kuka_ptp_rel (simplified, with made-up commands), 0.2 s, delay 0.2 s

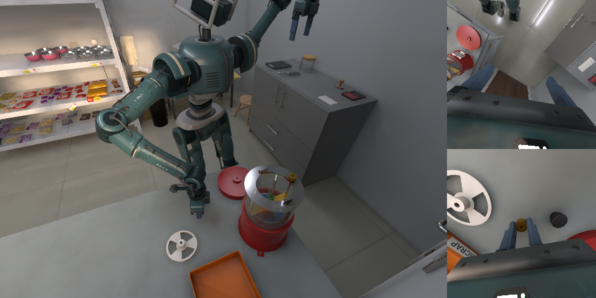R joints 74 71 -106 100 78 -61 -16, 391 -394 48, 0 0 -100, -75 66 0, 22. L joints -8 134 47 99 -38 109 -140, 317 269 567, 0 0 -100, 0 100 0, 110. Torso joints 468. Base. Camera 763 -653 775, -52 54 -66, 72 70 1

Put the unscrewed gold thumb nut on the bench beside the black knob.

R: PTP_REL {A1 -0.12, A2 0.03, A3 -0.04, A4 -0.03, A5 -0.12, A6 0.19, A7 0.35}
R: GRIP(0.2)
